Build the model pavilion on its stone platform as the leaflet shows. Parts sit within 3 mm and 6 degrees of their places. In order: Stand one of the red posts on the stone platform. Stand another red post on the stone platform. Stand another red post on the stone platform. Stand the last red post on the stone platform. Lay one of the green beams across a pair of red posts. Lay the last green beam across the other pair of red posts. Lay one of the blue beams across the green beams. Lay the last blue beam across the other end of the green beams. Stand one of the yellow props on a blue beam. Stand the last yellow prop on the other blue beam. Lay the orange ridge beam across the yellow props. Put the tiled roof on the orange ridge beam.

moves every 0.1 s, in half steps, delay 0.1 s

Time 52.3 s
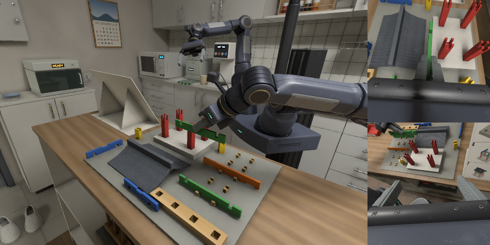C523 R505522491483566427410519538110e587473563 L504562387445568549566500575007e613531350

L453468589
L453472591
L455482588
L459494581501498502500
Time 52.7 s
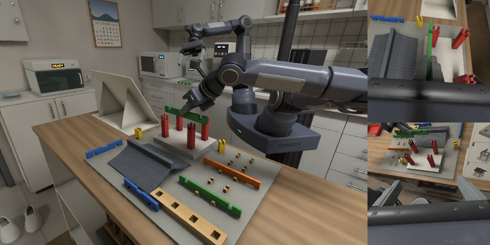C523 R505522491483566427410519538110e587473563 L493556406446568549566500575007e598523352

L474514552
L490528525
L498520509
hold
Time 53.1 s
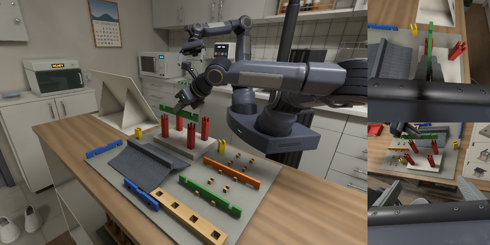C523 R505522491483566426410519538110e587473563 L489560414445568548566500575007e593521353

L502500501
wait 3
L502498499
hold
L502500499
hold
hold
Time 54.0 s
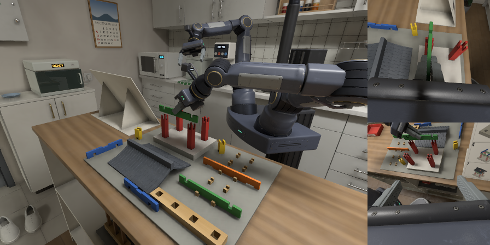C523 R505522491483566426410519538110e587473563 L489561414445568548566500575007e593522353

hold
L502502501
L502508501
L502514501
L502516501
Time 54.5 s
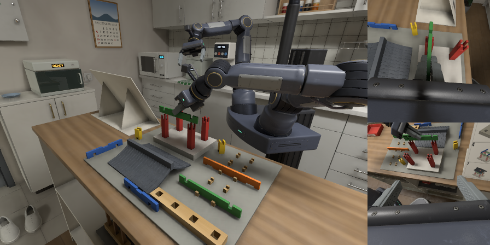C523 R505522491483566426410519538110e587473563 L489562414445568548566500575007e593523353

L502518501
L502518499
L502518499
L501516502
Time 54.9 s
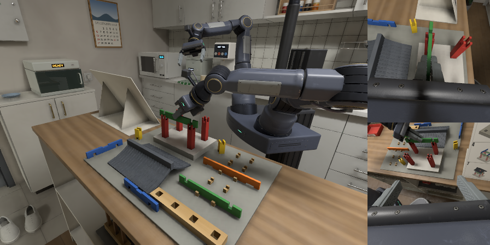C523 R505522491483566426410519538110e587473563 L489567414445568548566500575007e592525352

L501508502
hold
L502500501
hold
L502500501500500500516
hold
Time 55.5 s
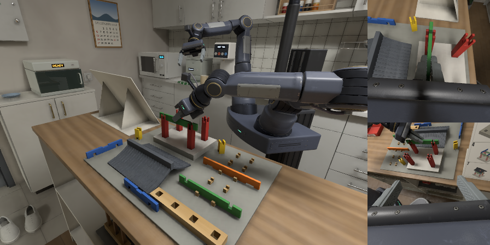C523 R505522491483566426410519538110e587473563 L489568414445568548566500576007e592525352

hold
hold
L504494499
L514474490
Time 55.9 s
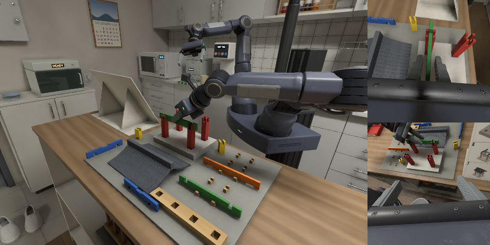C523 R505522491483566426410519538110e587473563 L489568414445568548566500576023e592525352

L527454476500500500509
L539444461
L548444444
L546468424
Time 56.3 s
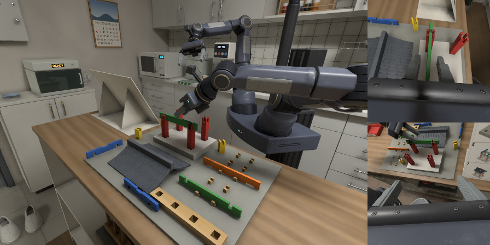C523 R505522491483566426410519538110e587473563 L495559407445568548565500576032e603524352

L542496408e558532491
L539516403e552536493
L536522402
L535524404
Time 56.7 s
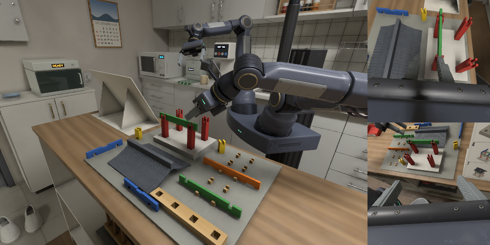C523 R505522491483566426410519538110e587473563 L505559386445568548566500576032e615531350

L534528407
L534532407
L533534405
L529536406
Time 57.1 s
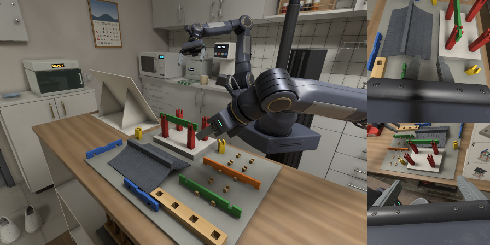C523 R505522491483566426410519538110e587473563 L512565365445567549566499575032e621540349

L527540406
L523542413
L516544426
L504542453
